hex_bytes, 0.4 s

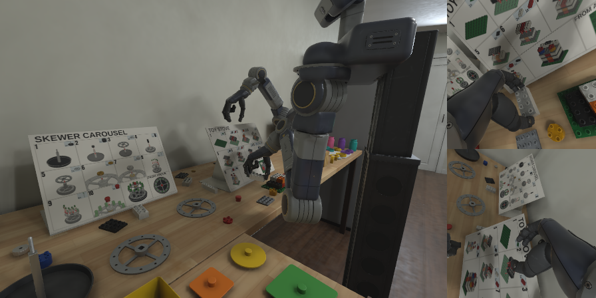R 54 71 990, 0 100 0, -95 0 -32, 38, tips 15 20 125, 24 73 126, 6 73 126, -10 40 66, -22 39 59. L 152 294 852, 0 100 0, 84 0 -54, 57, tips 15 -10 125, 24 -82 126, 6 -82 125, -10 -43 56, -22 -42 51. Base. Camera 373, 1 21 98, 100 -2 0

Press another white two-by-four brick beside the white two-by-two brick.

7FC7FE8018008008009A4800800800800800800800800800800800800800800800B799D28148038029C88E3800800800800800800800800800800800800800800800800800800
